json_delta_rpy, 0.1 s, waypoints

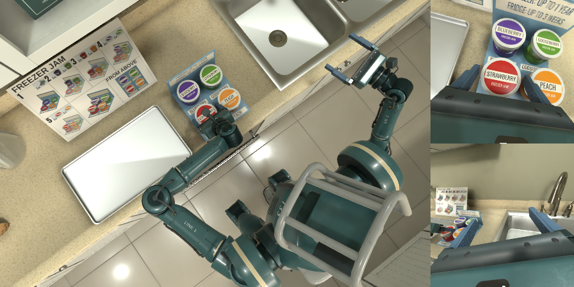R 376 -396 294, 97 25 -7, 26 -95 16, 110. L 513 30 78, 66 0 -75, 0 -100 0, 94. Base. Camera 258 185 1239, 13 -10 -99, -60 -80 0

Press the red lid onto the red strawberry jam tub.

{"right": {"position": {"x": -0.1, "y": -0.1, "z": -0.2}}, "left": {"position": {"x": -8.6, "y": -1.5, "z": 31.5}, "rotation": {"roll": -0.2, "pitch": -0.7, "yaw": -0.3}, "grip": 1.00}, "base": {"forward": 0.2, "left": -0.2, "turn_left": 0.0}}
